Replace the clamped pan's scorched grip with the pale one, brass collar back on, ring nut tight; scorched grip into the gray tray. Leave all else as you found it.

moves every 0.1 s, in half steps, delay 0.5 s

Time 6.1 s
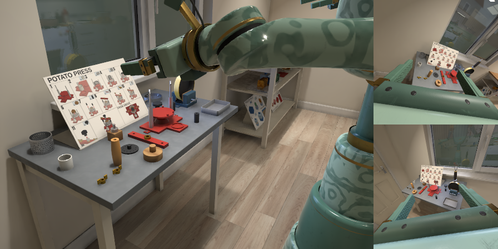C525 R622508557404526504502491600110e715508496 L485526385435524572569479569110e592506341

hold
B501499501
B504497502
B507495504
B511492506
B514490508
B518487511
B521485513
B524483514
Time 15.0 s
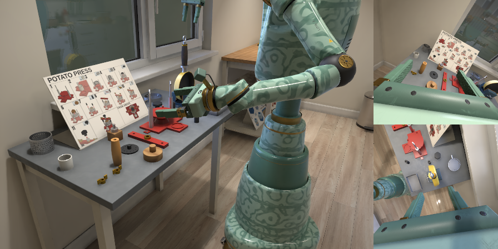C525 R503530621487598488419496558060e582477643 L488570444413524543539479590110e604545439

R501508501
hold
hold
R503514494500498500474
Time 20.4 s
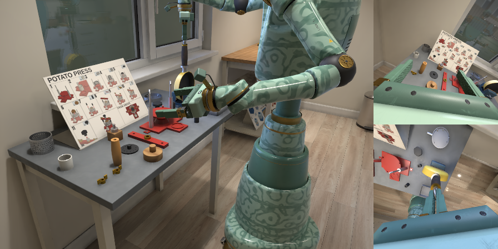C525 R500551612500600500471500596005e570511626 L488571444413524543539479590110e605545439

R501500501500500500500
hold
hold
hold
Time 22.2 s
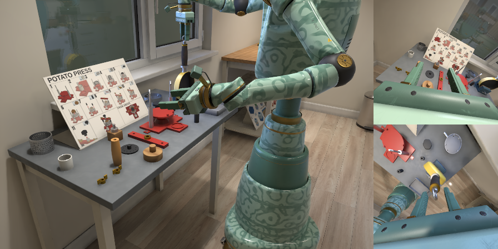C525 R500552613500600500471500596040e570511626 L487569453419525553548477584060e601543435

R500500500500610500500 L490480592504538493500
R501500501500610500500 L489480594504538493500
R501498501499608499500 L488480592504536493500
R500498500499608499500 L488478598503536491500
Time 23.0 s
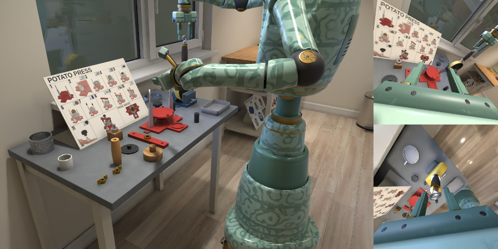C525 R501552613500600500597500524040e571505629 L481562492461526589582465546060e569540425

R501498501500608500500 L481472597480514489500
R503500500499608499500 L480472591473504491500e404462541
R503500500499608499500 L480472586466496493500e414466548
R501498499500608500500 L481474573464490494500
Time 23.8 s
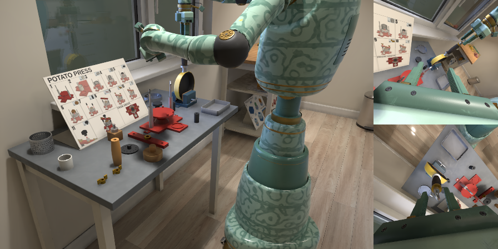C525 R500552613500600500517500402040e571499631 L474552536498546589587457525060e524528437

R500498500499608499500 L490484526469478501500
R501498499497608500500 L489484523469478501500
R501498499500608500500 L491484522469478501500
R500500500500610500500 L492484520467478500500
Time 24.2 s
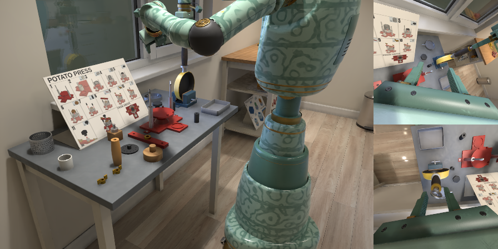C525 R501552613500600500433500426040e571495631 L470547548489569571580464547060e512523448

R500498500500602500460 L492484520467478500500
R501498499500558500500 L492484520469480501500
R501498499500504500500 L493484516472482501500
R500498500499450501500 L495486511477486501500e482456549
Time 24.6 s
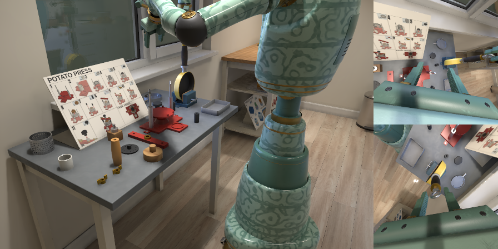C525 R500552613500600500401500488040e571491631 L468544553480582554572475565060e503519461

R500498500499410501500 L496490507484490502500e488462533
R500498500500394500500 L499494504493494502500e494476519
R500498500501390501500
R500498500500390503500
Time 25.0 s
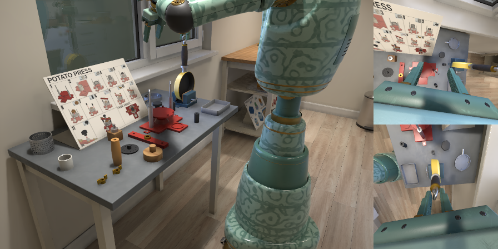C525 R501552613500600500409500542006e571489631 L466541557474592530561492579060e497510475

R501498501500392503500
R501498501501392501500
R501498501501392501500
R501498501500392503500
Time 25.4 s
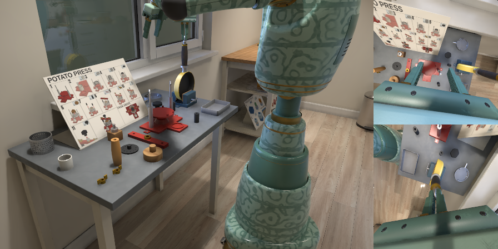C525 R500552613500600500402500479005e571493631 L465540559471594519555500583060e495505480

R503498503500392503500
R503500503500392503500
R503500503500390503500e503512503
R503500503500390503500
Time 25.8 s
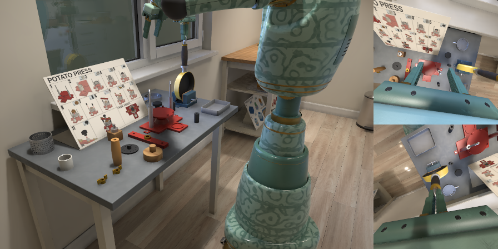C525 R500552613500600500449500414005e571497631 L465540559471594519555500583060e495505479

R503500506500390503500
R503500506499392501500
R503500506499392501500
R503500506499392501500
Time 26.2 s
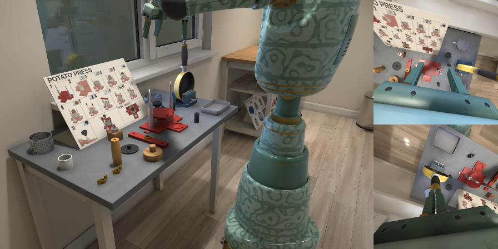C525 R500552613501600500527500404005e571500630 L465540559471594519556500583060e495505479

R503500506499392501500
R502500507500392503500
R502500507500392503500
R502500507501392501500
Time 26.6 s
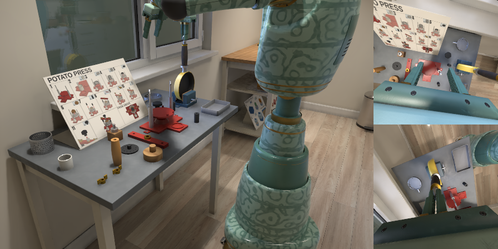C525 R500552612500600500593500463005e571504629 L465540559471594519556500583060e495505479

R502500507501392501500
R502500507501392501500
R500500506501390501500
R500500506500392503500
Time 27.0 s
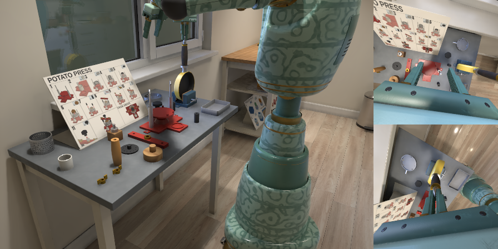C525 R500552612500600500591500542005e571507628 L465540559471594519556500583060e495505479

R500500506500392503500
R500500506500390503500
R500500506500398503500
R500500506500436503500
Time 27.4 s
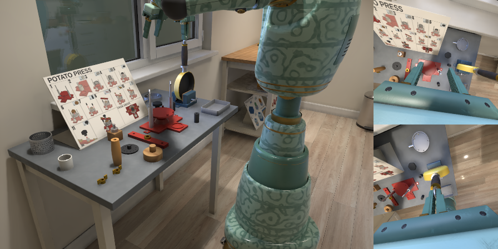C525 R501551612500600500541500591005e570510627 L465540559471594519556500583060e495505480

hold
hold
R499500504499500501500
hold
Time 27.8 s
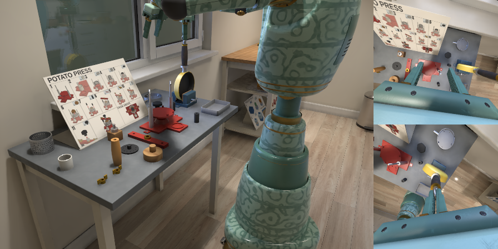C525 R501551613501600500454500589005e570512625 L465540559471594519556500583060e495505480

hold
hold
hold
hold
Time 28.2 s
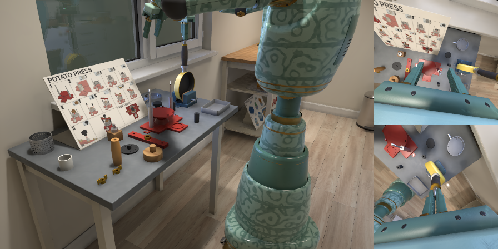C525 R501551613501600500446500584005e570512625 L465540559471594519556500583060e495505479

L500500503
hold
hold
hold
R499500501500500500500
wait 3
R500500503500508500535
R500500506499520501500
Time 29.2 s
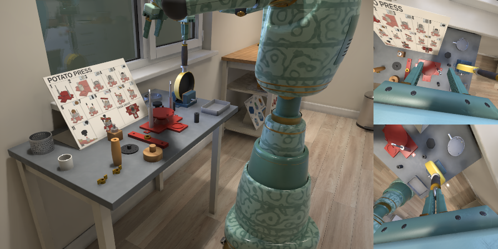C525 R501551613501600500445500584005e570512625 L465540559471594519556500583060e495505480

R500500503499554501500
R501500499500590500500
R503498497500606500500
R501498499500608500500
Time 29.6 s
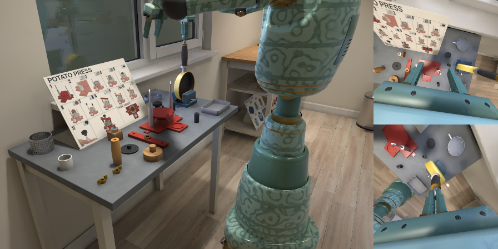C525 R501551613501600500447500585026e570512625 L465540559471594519556500583060e495505480

R500498500500608500500
R500498500499610499500
R501500499499610499500
R501498499500608500500
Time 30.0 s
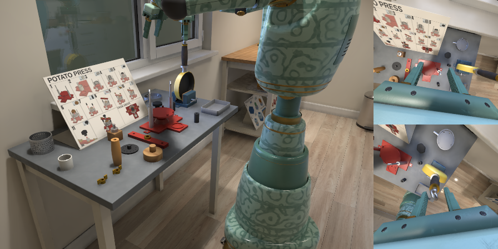C525 R500552613500600500501500600040e571511627 L465540559471594519556500583060e495505480

R501498499500608500500
R501498499499608499500
R501498499499608499500
R500498500500608500500
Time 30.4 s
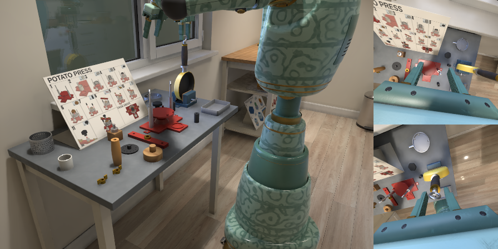C525 R500552613500600500580500560040e571508628 L465540559471594519556500583060e495505480

R500498500500608500500
R503498500499610499500
R503500500499610499500
R500498500499608499500
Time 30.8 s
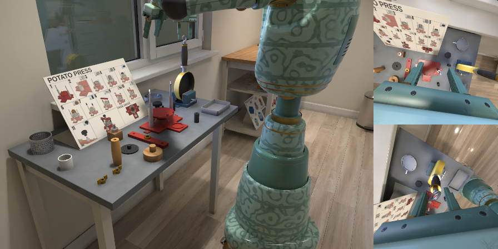C525 R500552613500600500600500493040e571505630 L465540559471594519556500583060e495505480

R501498499499608499500
R501498499500608500500
R501500499500608500500
R501498499499610499500
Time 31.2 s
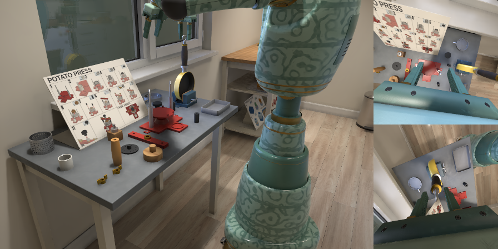C525 R500552613500600500563500423040e571502631 L465540559471594519556500583060e495505480

R501498499499608499500
R501498499500608500500
R500498500500610500500
R500498500499610499500
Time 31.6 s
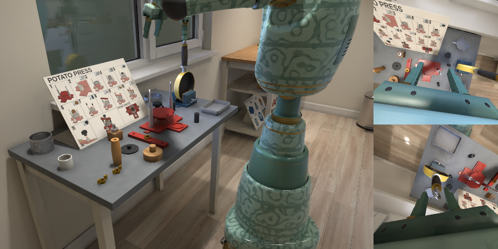C525 R500552613500600500488500401040e571498631 L465540559471594519556500583060e495505480

R501498499499608499500
R501500499500608500500
R501498499500608500500
R503498500500600500460
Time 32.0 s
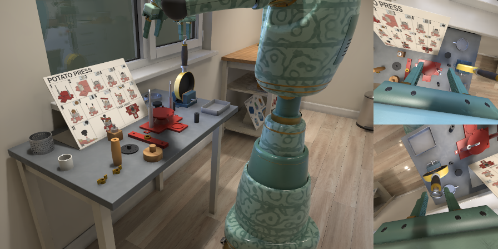C525 R500552613500600500419500441040e571494631 L465540559471594519556500583060e495505480

R501498501500558500500
R500500500500506500500
R500498500500450500500
R500498500499410501500
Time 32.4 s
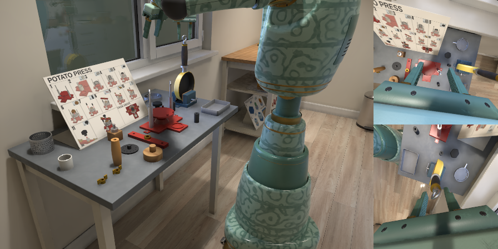C525 R500552613500600500402500518040e571490631 L465540559471594519556500583060e495505480

R500498500499394501500
R500498500501392501500
R501498501500390503500
R501498501500390503500
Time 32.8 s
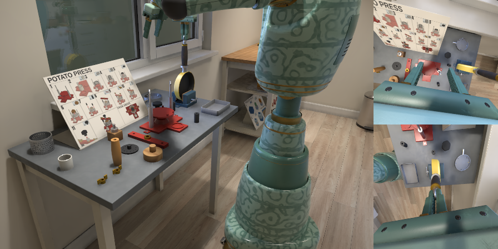C525 R501552613500600500404500528005e571490631 L465540559471594519556500583060e495505480

R501498501501392501500
R501498501501392501500
R503498503500392503500
R503500503500390503500
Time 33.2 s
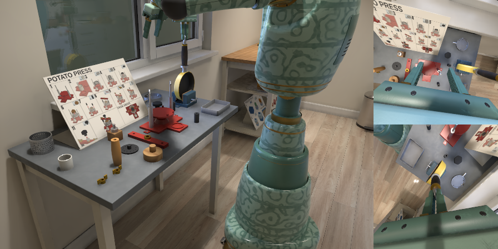C525 R500552613500600500413500450005e571494631 L465540559471594519556500583060e495505480

R503500503500392503500
R503500503500392503500
R504500504500392503500
R503500506500390503500
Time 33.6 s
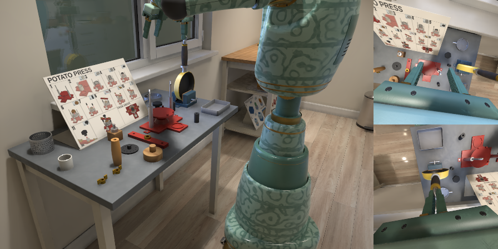C525 R500551613500600500477500403005e571498631 L465540559471594519556500583060e495505480

R503500506500392503500
R503500506499392501500
R503500506500390500500
R502500507500392503500e501508501
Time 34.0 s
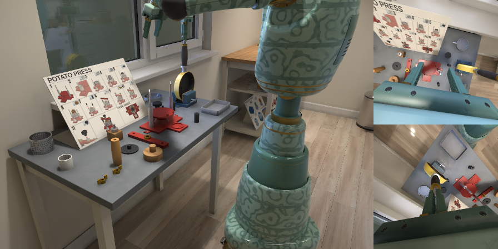C525 R500551612500600500555500416005e571502630 L465540559471594519556500583060e495505480

R502500507500392503500
R502500507501392501500
R502500507501390501500
R502500507501390501500
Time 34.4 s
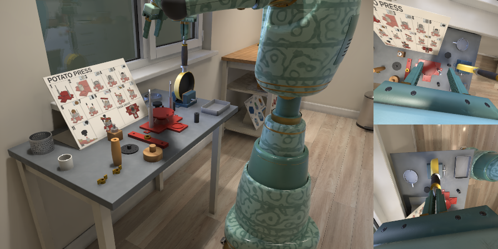C525 R500551612500600500598500483005e571505629 L465540559471594519556500583060e495505480

R500500508501392501500
R499500507501392501500
R499500507500392503500
R500500506500392503500
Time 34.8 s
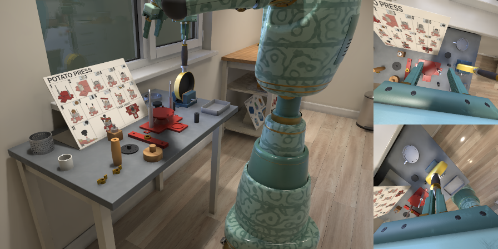C525 R501551612500600500580500560005e571508628 L465540559471594519556500583060e495505480

R500500506500390503500
R500500506500398503500
R500500506500436503500
hold
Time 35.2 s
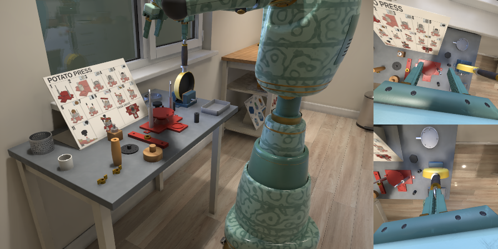C525 R501551612500600500512500599005e570510626 L465540559471594519556500583060e495505480

hold
hold
R501500501500500500500
hold
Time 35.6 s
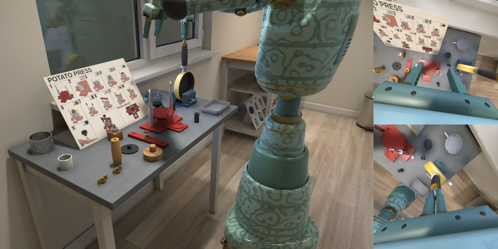C525 R501551613501600500447500585005e570512625 L465540559471594519556500583060e495505480

hold
hold
R501500501500500500500
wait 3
R500500503500508500535
R500500503499520501500
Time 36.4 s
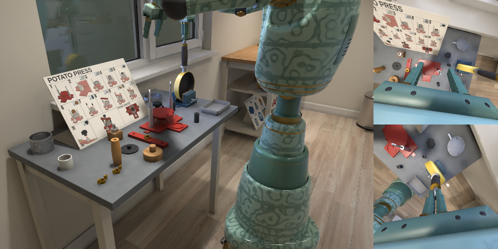C525 R501551613501600500445500584005e570512625 L465540559471594519556500583060e495505480

R500500503499554501500
R500500500500590500500
R500498500500606500500
R501498499500610500500
R501498499500610500500
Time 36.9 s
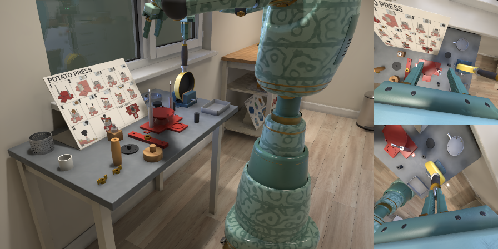C525 R501551613500600500451500587038e570512625 L465540559471594519556500583060e495505480

R501498499499608499500
R501500499499608499500
R500500500500608500500
R501498501500610500500
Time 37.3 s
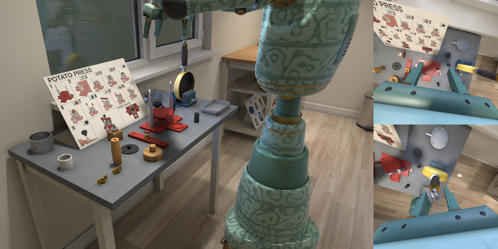C525 R500551613500600500521500598040e571510627 L465540559471594519556500583060e495505480

R503498500499610499500
R501498499499608499500
R501498499500608500500
R501498499500608500500
